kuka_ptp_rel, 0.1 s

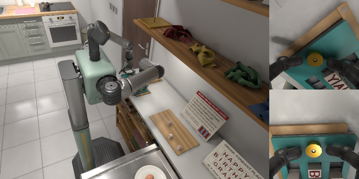R joints 93 -9 -111 79 -68 7 -4, 472 115 59, 0 1 -100, -100 -5 0, 37, tips 0 -29 129, 23 92 138, 0 26 131, -23 87 141. L joints 103 63 -124 105 -68 0 -93, 470 395 61, -1 1 -100, 73 -68 -1, 37, tips 0 29 129, 23 -88 140, 0 -25 131, -23 -88 140. Torso joints 794. Base. Camera -155 -901 1104, 36 66 -66, 90 -43 6

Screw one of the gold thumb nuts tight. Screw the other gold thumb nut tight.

R: PTP_REL {A1 1.04, A2 0.42, A3 1.01, A4 1.06, A5 -0.91, A6 0.51, A7 0.54}
R: GRIP(39.3)
R: SET_ring({ring_x 0.0, ring_y 1.3, ring_z -0.9})
L: PTP_REL {A1 1.52, A2 0.65, A3 0.77, A4 1.21, A5 -1.98, A6 0.65, A7 0.55}
L: GRIP(38.9)
L: SET_index({index_x 0.0, index_y -2.1, index_z -1.9})
L: SET_ring({ring_x 0.0, ring_y -2.6, ring_z -2.3})
